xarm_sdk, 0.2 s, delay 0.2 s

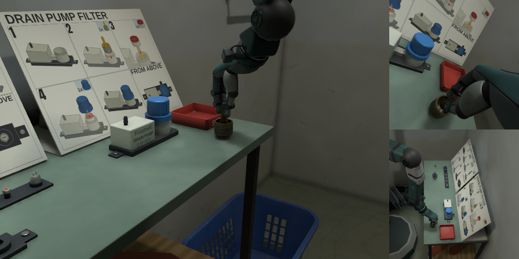R 495 -111 886, 5 -1 -100, 96 -28 5, 4, tips 15 37 124, 21 59 125, 4 54 125. Base. Camera -42 487 1122, 68 -65 -33, -68 -73 2
arm.set_servo_cartesian([494.6, -111.4, 885.7, 177.0, -0.2, 73.5])
arm.set_gripper_position(38)
arm.move_thumb(14.6, 37.1, 124.0)
arm.move_index(21.3, 58.6, 125.2)
arm.move_middle(4.0, 54.4, 124.9)
base.move(0.0, 0.0, 0.0)

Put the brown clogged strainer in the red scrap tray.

arm.set_servo_cartesian([517.6, -119.7, 935.3, 177.1, -0.3, 73.3])
arm.set_gripper_position(0)
arm.move_thumb(15.7, 42.3, 123.1)
arm.move_index(20.5, 53.5, 124.2)
arm.move_middle(4.0, 52.4, 123.9)
